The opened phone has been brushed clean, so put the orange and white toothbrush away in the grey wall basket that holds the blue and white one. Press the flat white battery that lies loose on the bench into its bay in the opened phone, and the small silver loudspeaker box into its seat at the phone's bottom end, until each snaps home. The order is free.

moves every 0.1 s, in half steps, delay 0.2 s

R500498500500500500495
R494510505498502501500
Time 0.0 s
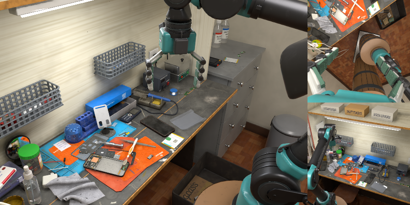C532 R514597426500600500599500516116

R485526516496504500484
R475546533493508499500
R468566550489512500474
R462576557487514501500
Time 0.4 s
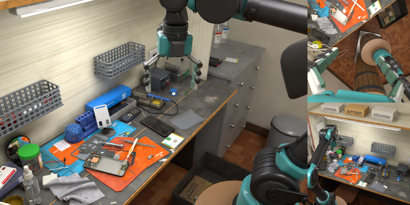C532 R512601429500600497599500514113

R461578555487514501481
R461580550487514501500
R461582550487516501483
R460584551488516499500
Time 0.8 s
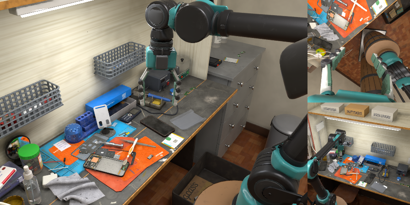C532 R504618441498599487600502503079

R460582551488514499484
R460580551487514501500
R460578551487514501483
R461578550487514501500
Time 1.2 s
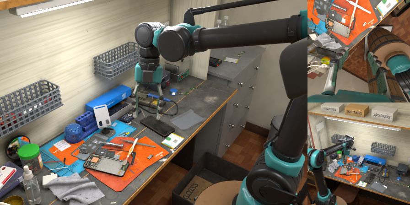C532 R495638453497597477600501491057

R464578551487514501484
R469582549489514500500
R471588542489514500500
R475584531492510501500
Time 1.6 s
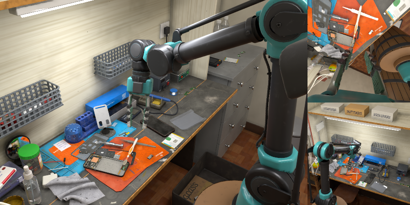C532 R486656465493594467598501480035

R484578523
R491562513
R494544507502500499500
R496524502
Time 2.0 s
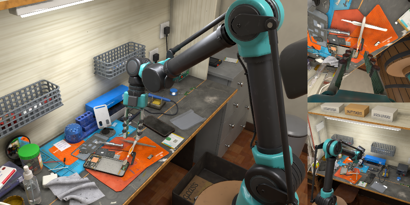C532 R482675471490592463597500474035

R500508500
hold
hold
hold
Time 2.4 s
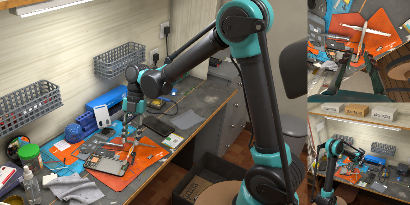C532 R481680472491593464597500474035

hold
hold
R501494497
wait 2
R502500499
R503510503
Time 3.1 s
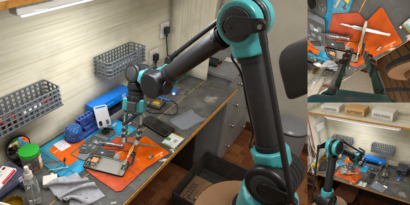C532 R481680472491593464597500474035

R505524506500498500500
R505534506
R502536505
R501530502
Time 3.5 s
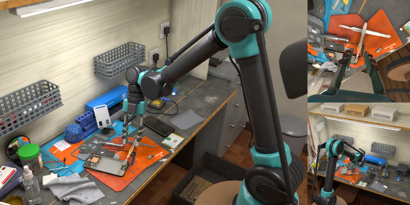C532 R481683472491593464597500475035

R500520500
R502510499
hold
hold
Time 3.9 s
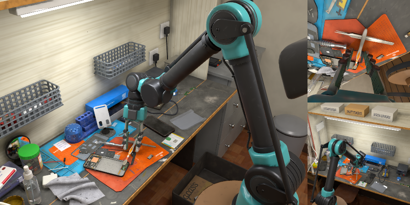C532 R481690473491593464597500475035

R502496499501500502464
hold
R502496499500500500500
hold
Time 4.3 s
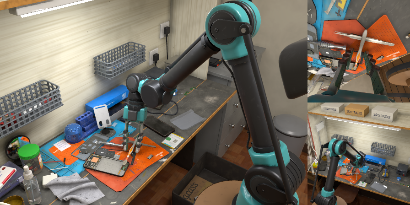C532 R481690473491593464597500475035

hold
hold
hold
hold
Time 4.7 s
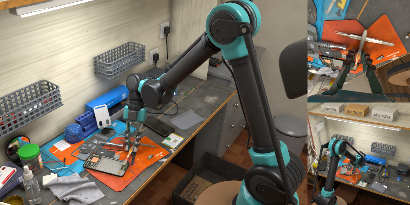C532 R481690473491593464597500475013

hold
hold
R500476500
R499450503
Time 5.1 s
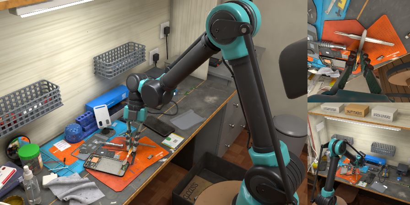C532 R481690473491593464597500475010

R506424513501502502500
R513408525502504505500
R518408540506506513500
R518414553507508516500
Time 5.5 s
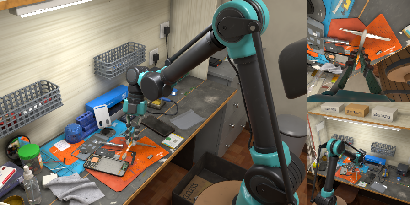C532 R482681475490593464597500475010

R520418563508510518500
R521422570508510518500
R521422572508510518500
R520420572510510517500
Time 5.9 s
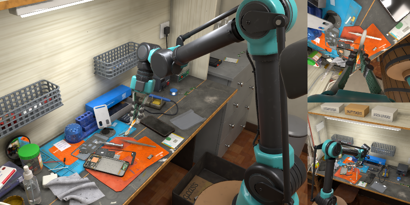C532 R485662486479593469595512470010

R519416571510510517500
R519414571508510518500
R519418571508512518500
R518422569510512517500
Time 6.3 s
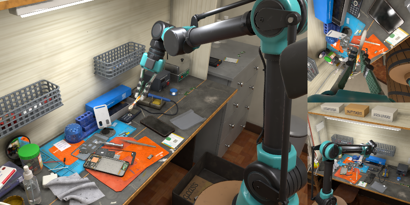C532 R490644502465591477590526464010

R515424572510510517500
R510428581509510520500
R499440590509512520500
R485454597511512519500
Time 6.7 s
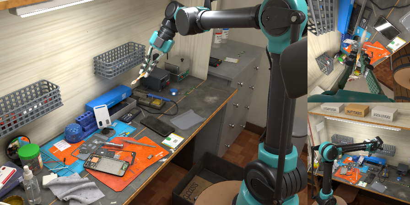C532 R494627517452587485583539459010

R468470598511512519500
R453480596509512520500
R445488593509512520500
R444496589510510517500
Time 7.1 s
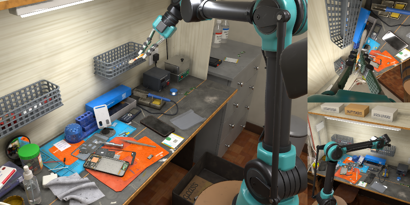C532 R491617538440580495573553456010

R442498577508508512500
R443498559503504507500
R456500540
R471500524
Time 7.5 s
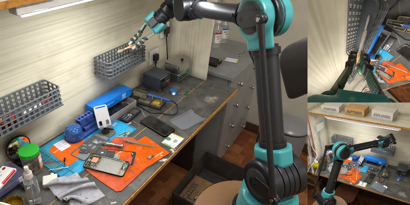C532 R478616557431572504563563455010

R485498511
hold
hold
hold
